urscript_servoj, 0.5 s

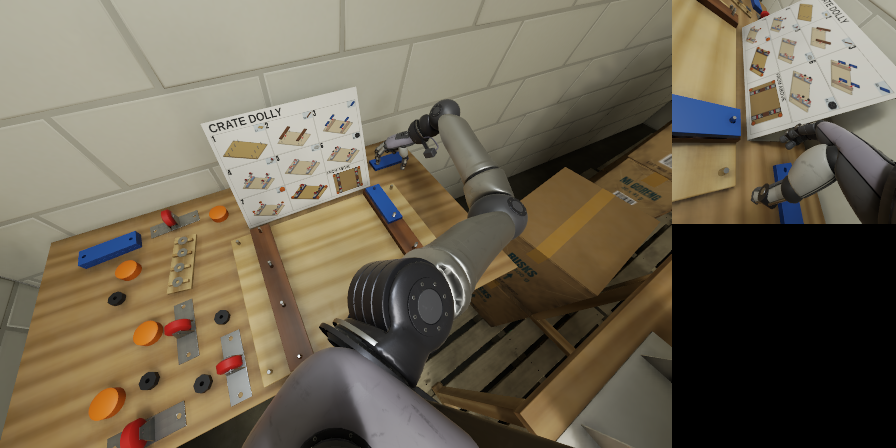R joints 122 117 72 72 -76 -76 -59, 271 -606 92, -1 1 -100, 97 24 -1, 65, tips 13 0 105, 20 77 105, 5 78 105, -9 34 56. Torso joints 735. Base. Head -54 57. Camera 90 -60 594, 32 -44 -84, -81 -58 0
servoj([2.1233, 2.0400, 1.2629, 1.2644, -1.3178, -1.3336, -1.0248])
rq_move(51)
set_thumb([0.013, 0.000, 0.105])
set_index([0.020, 0.077, 0.105])
set_middle([0.005, 0.078, 0.105])
set_ring([-0.009, 0.034, 0.056])
set_torso([0.735])
set_base([0.000, 0.000, 0.0000])
set_head([-0.9485, 0.9994])

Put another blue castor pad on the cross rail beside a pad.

servoj([2.1025, 1.8390, 1.0867, 0.9956, -1.4116, -0.9458, -0.4988])
rq_move(50)
set_base([0.000, 0.000, 0.0001])
set_head([-0.9464, 0.9990])
